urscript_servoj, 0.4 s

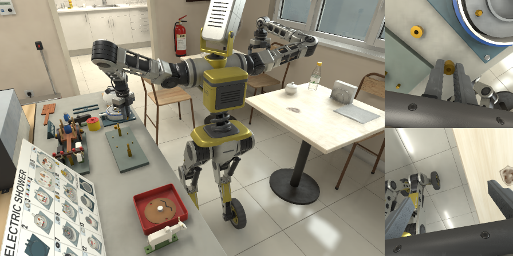R joints 32 103 -8 119 -68 105 -153, 288 -404 241, 0 0 -100, 0 -100 0, 110. L joints 31 126 -62 137 95 -51 57, 197 425 58, 0 0 -100, 63 -78 0, 16. Torso joints 390. Base. Camera -966 480 697, 79 -29 -54, -34 -94 -1
servoj([0.5504, 1.8038, -0.1470, 2.0723, -1.1863, 1.8263, -2.6722]) # right
rq_move(0) # right
servoj([0.5342, 2.1984, -1.0868, 2.3891, 1.6533, -0.8921, 0.9938]) # left
rq_move(219) # left
set_torso([0.390])
set_base([0.000, 0.000, 0.0000])

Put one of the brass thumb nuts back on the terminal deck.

servoj([0.5446, 1.8021, -0.1408, 2.0714, -1.1868, 1.8275, -2.6711]) # right
servoj([0.5063, 2.1714, -0.7776, 2.2192, 1.9056, -1.1311, 1.1583]) # left
rq_move(254) # left
